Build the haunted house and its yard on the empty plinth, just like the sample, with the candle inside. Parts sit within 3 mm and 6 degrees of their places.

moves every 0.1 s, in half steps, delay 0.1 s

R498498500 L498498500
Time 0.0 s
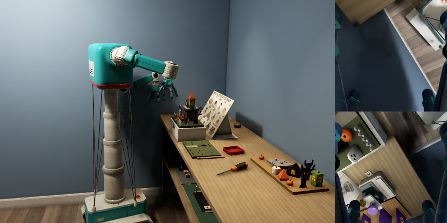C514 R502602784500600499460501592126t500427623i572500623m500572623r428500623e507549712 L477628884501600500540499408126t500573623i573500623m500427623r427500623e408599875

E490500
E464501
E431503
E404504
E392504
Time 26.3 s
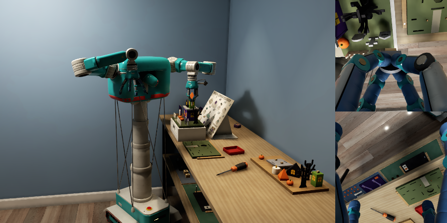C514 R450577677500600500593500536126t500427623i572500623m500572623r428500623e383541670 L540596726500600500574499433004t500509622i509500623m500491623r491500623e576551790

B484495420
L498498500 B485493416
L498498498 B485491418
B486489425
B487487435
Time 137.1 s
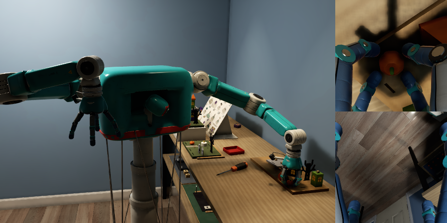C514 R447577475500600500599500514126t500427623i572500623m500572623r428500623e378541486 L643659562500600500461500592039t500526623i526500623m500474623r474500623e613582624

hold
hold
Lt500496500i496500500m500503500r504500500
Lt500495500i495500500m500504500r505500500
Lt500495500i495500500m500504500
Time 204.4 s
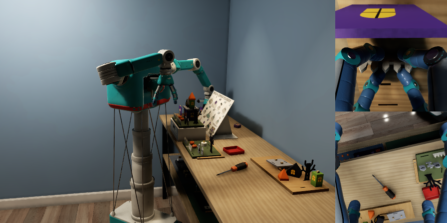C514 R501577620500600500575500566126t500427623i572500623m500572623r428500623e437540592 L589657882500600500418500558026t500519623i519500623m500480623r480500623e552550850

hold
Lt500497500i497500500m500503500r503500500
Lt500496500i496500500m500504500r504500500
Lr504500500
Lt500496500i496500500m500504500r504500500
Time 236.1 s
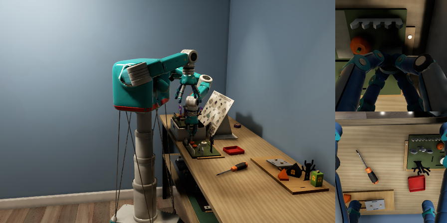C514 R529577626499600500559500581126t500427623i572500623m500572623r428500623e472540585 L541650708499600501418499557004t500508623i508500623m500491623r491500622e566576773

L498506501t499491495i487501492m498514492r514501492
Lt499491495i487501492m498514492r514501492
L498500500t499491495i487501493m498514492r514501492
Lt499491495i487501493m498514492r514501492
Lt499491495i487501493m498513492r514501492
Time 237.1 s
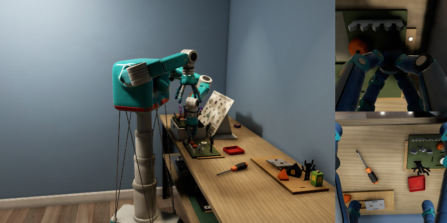C514 R529577626500600500559500581126t500427623i572500623m500572623r428500623e472540585 L541651708499600501418499557006t500509623i510500623m500490623r490500623e566577773

Lt500504500i504500500m500496500r496500500
Lt500506500i506500500m500494500r494500500
hold
Lr497500500
hold
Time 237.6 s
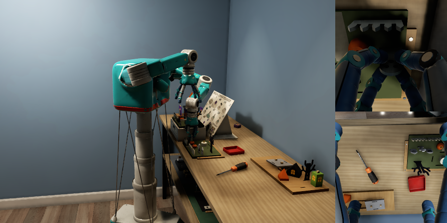C514 R529577625499600500559500581126t500427623i572500623m500572623r428500623e472540585 L541651708499600501418499557018t500516623i515500623m500485623r484500623e566577772

L500494502t500503500i504500500m500497500r497500500
L500474502
L501450502
L512422509
L525400516
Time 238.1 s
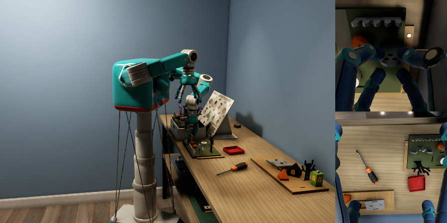C514 R529577625499600500559500581126t500427623i572500623m500572623r428500623e472540585 L541646708499600501418499557025t500519623i519500623m500481623r481500623e567575773

L535386527
L541380534e522420546
L544384541
L545390546
L546412556
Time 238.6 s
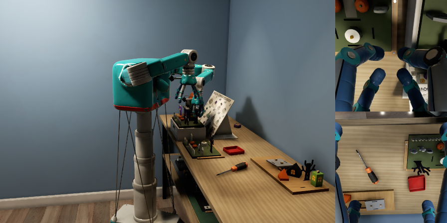C514 R529577625500600500559500581126t500427623i572500623m500572623r428500623e472540585 L551617716499600500418499558026t500519623i520500623m500481623r481500623e573556784

L551438570
L557458590
L557472606
L553478615
L545478620
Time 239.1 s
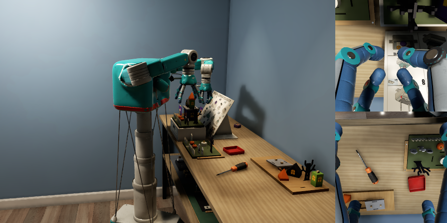C514 R529577625499600500559500581126t500427623i572500623m500572623r428500623e472540585 L566601737499600500418499558026t500519623i520500623m500481623r481500623e571545809

L537476622
L530476624e435466610
L526478625
L521476626
L515476627
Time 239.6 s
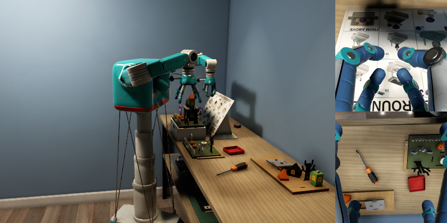C514 R529577625499600500559500581126t500427623i572500623m500572623r428500623e472540585 L576595770499600500418499558026t500519623i520500623m500481623r481500623e556538840

L510478630
L508480631500500500500
L504482629
L500488630
L498494631
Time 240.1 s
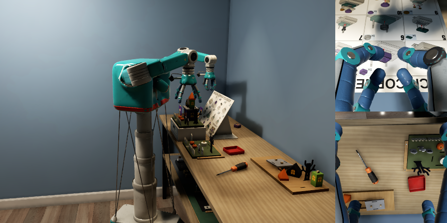C514 R529577626499600500559500581126t500427623i572500623m500572623r428500623e472540585 L580590805499600500418500558026t500519623i520500623m500481623r481500623e530529858

L496498631
L494502630
L492514621
L490530609
L489560596
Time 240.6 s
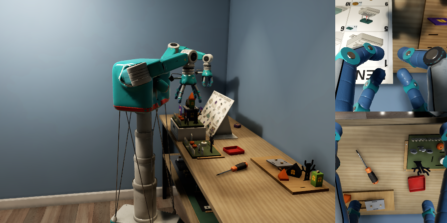C514 R529577626500600500559500581126t500427623i572500623m500572623r428500623e472540585 L579592840500600500418500557026t500519623i520500623m500481623r481500623e512522863

L490584586
L489596580
L490600578
L490596576
L489590571
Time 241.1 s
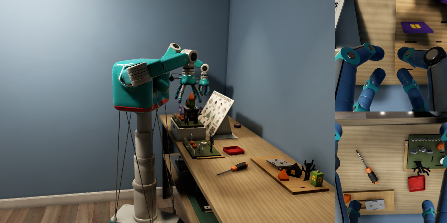C514 R529577626500600500559500581126t500427623i572500623m500572623r428500623e472540585 L577614864499600500418500558026t500519623i520500623m500481623r481500623e514524863

L491570555
L493546537
L496520518
L497504505
hold
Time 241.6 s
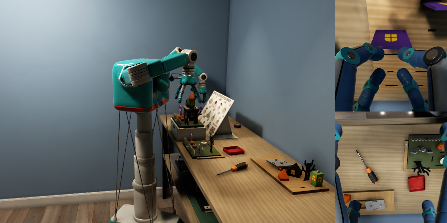C514 R529577626500600500559500581126t500427623i572500623m500572623r428500623e472540585 L575631877500600500418500558026t500519623i520500623m500481623r481500623e520532863

hold
hold
hold
L502496499
hold
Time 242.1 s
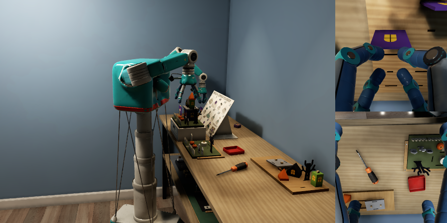C514 R529577626500600500559500581126t500427623i572500623m500572623r428500623e472540585 L575631877500600500418500558026t500519623i520500623m500481623r481500623e520532863

hold
hold
L498522500
L498546500
L500554502
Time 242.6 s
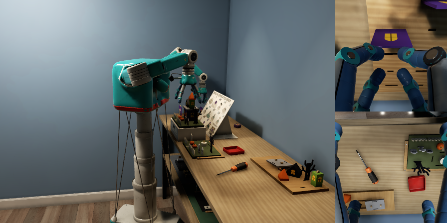C514 R529577625500600500559500581126t500427623i572500623m500572623r428500623e472540585 L575633877500600500418500558026t500519623i520500623m500481623r481500623e521533863

L500550502
L498538500e522520495
L498526500
L500512500
L498504501500502500500
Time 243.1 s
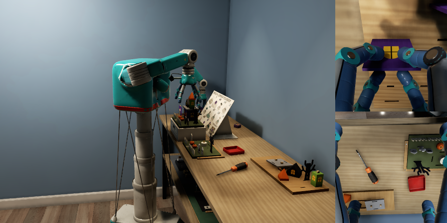C514 R529577626500600500559500581126t500427623i572500623m500572623r428500623e472540585 L575645877500600500418500557026t500519623i520500623m500481623r481500623e527539863

hold
hold
L498496500
hold
Lt500495500i496500500m500504500r504500500
hold
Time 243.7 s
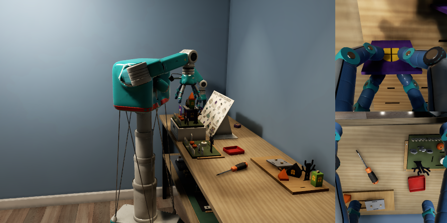C514 R529577626499600500559500581126t500427623i572500623m500572623r428500623e472540585 L575646877500600500419500558025t500519623i520500623m500481623r481500623e527539863

Li496500500
Lt500495500i495500500m500504500r504500500
Lt500495500m500504500r504500500
Li495500500m500504500r504500500
Lt500495500i495500500m500504500r504500500
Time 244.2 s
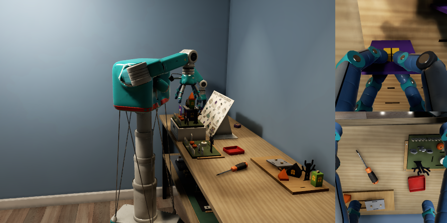C514 R529577626500600500559500581126t500427623i572500623m500572623r428500623e472540585 L575646877500600500419500558012t500511623i514500623m500486623r486500623e527539863

Lt500495500i495500500m500504500r504500500
Lt500501500i495500500m500505500r505500500
Lt500501500i495500500m500499500r499500500
Lt500496498i497500498m500503498r503500498
Lt500491496i492500495m500508495r508500495
Lt500488494i486500491m500515492r515500492
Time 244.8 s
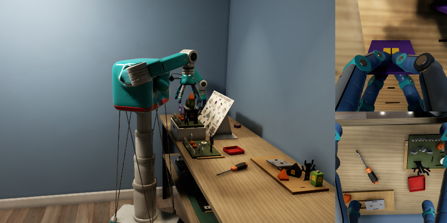C514 R529577625500600500559500581126t500427623i572500623m500572623r428500623e472540585 L575646877500600500419500558008t500510624i509500624m500488623r488500624e527539863

Lt500489494i485500491m500516491r516500491
L500486500m500515492r515500492
L500464500m500514492
L498436489500498500500
L499410471500494500500
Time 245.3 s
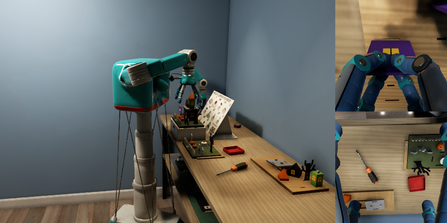C514 R529577626499600500559500581126t500427623i572500623m500572623r428500623e472540585 L575643877500600500419500558004t500508623i508500623m500490622r490500622e526538863

L499396452498490500500
L498388438498488500500
L500386432500488500500
L500386432500488500500
L500390432500488500500
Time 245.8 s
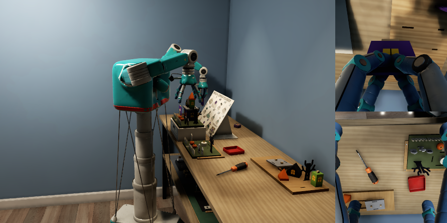C514 R529577626499600500559500581126t500427623i572500623m500572623r428500623e472540585 L575615864500600500414500551004t500508623i508500623m500490622r490500623e513524863

L498390432500488502500
L498402421498486501500
L498424405498482500500
L499452391500478500500
L498476378500476500500i487499492
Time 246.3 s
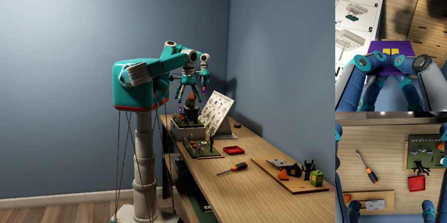C514 R529577626500600500559500581126t500427623i572500623m500572623r428500623e472540585 L574588843500600500408500539004t500508623i508500623m500490622r490500623e506519863

L498492372500474500500
L494498369498472500500
L494500371498472500500
L492500369500470500500e599538472
L492498369500470500500e607534456
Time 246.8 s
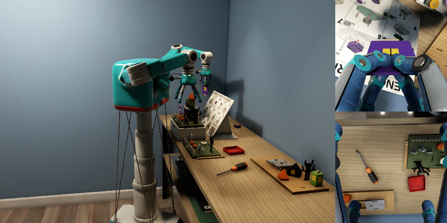C514 R529577626500600500559500581126t500427623i572500623m500572623r428500623e472540585 L573586808500600500401500516004t500508623i508500623m500490622r490500623e523526861

L492498369498468500500
L490500370498466500500
L488500370500466500500
L487500372500466500500t500489494i487499493m501513493
L486500369498464500500e582514390
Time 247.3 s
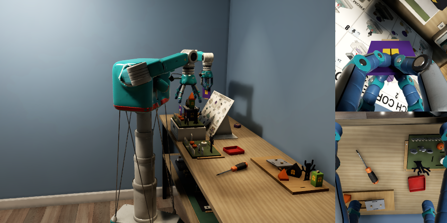C514 R529577626500600500559500581126t500427623i572500623m500572623r428500623e472540585 L571586772500600500401500487004t500508623i508500623m500490622r490500623e553535842

L484498371498462500500i488499493m501513493e568504380
L480498370500460500500t500489493i487499492m501514492r514499492
L478500376500460500500i487499492m501514492r514499492
L478504384499462498500i488499492m501514492r514499492
L480520405499466498500i488499493m501514492r514499492
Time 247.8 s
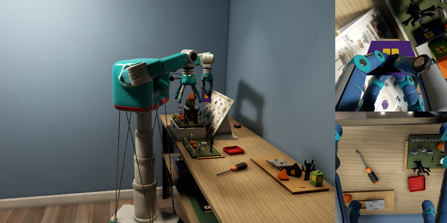C514 R529577625500600500559500581126t500427623i572500623m500572623r428500623e472540585 L566586737499600501412500453004t500507623i508500623m500490622r490500623e571537809

L482548430498474500500i488499493m501514492r514499492
L484578447498478500500i488499493m501513492r514499492
L486602454500480500500i488499493m502513492r514499492
L486614454500480500500i488499493m502513492r514499492
L483618451498478500500i488499493m502513492r514499492e495564445
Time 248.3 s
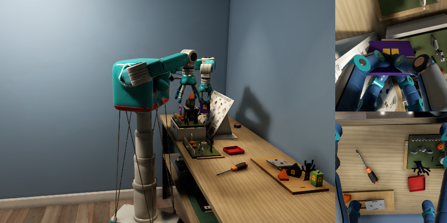C514 R529577626500600500559500581126t500427623i572500623m500572623r428500623e472540585 L562603717500600500426500433004t500507623i508500622m500490622r490500623e574546789

L482614455499478498500i488499493m502513492r514499492e490564448
L483608459500480498500i488499493m502513493r514499492e485568451
L485590468500484500500i488499493m502513493r514499492e484558463
L490562481498490500500i488499493m502513493r514499492
L496536493i488499493m502513492r514499492
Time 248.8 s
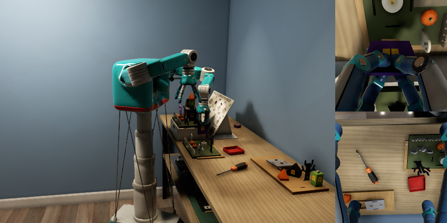C514 R529577625499600500559500581126t500427623i572500623m500572623r428500623e472540585 L558633705499600501440500420004t500507623i508500622m500490622r490500623e570564775

L499518498500498498500i488499493m502514492r514499492
L498508500i488499493m502514492r514499492
L498502500498500500500i488499493m502513492r514499492
Lt501488493i488499493m502513492r514499492
L498496500500500500500i488498493m502513492r514499492
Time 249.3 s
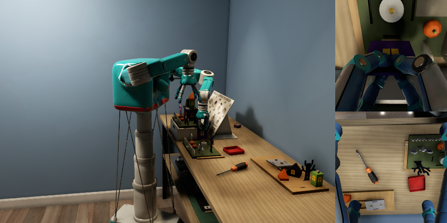C514 R529577625499600500559500581126t500427623i572500623m500572623r428500623e472540585 L557640704500600500442500418004t500507623i508500622m500490622r490500623e569568773

Li488498493m502513492r514498492
Li488498493m502513492r514498492
L500498502t501488493i488498494m502513493r514498492
Lt501488493i488498494m502513493r514498492
Lt501488493i488498493m502513493r514498492
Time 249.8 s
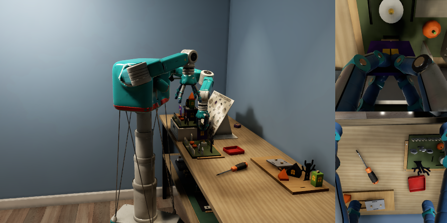C514 R529577625499600500559500581126t500427623i572500623m500572623r428500623e472540585 L557639704500600500442500418004t500507623i508500623m500490622r490500623e569568773

L497498503t501488493i488498493m502514492r514498492
Lt501488493i488498493m502514492r514498492
Lt501488493i488498493m502514492r514498492
Lt501488493i488498493m502514492r514498492
Lt501488493i488498493m502514492r514498492
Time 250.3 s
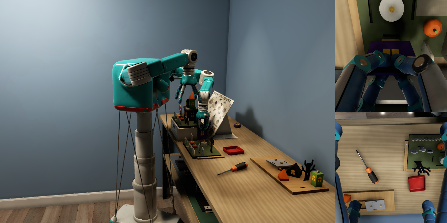C514 R529577625499600500559500581126t500427623i572500623m500572623r428500623e472540585 L557640704500600500442500418004t500507623i508500623m500490622r490500623e569568774

Lt501488493i488498493m502514492r514498492
L498500500t501488493i488498493m502514492r514498492
L499504498500498502500t501488493i488498493m502514492r514498492
L499506498t501488493i488498493m502514492r514498492
L498506500500498502500t501488493i488498493m502514492r514498492
L500506500t501488493i488498493m502514492r514498492
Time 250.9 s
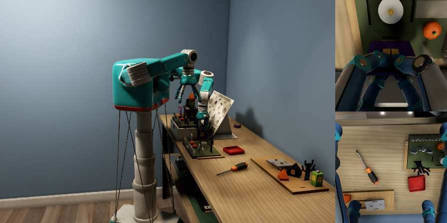C514 R529577625499600500559500581126t500427623i572500623m500572623r428500623e472540585 L557641704499600500443499418004t500507623i508500623m500490622r490500623e569569773

L500506500t501488493i488498493m502514492r514498492
L498508501t501488493i488498493m502514492r514498492
L498508501t501488493i488498493m502514492r514498492
L498508500t501488493i488498493m502514492r513498492
L498508500t501488493i488498493m503514492r513498492
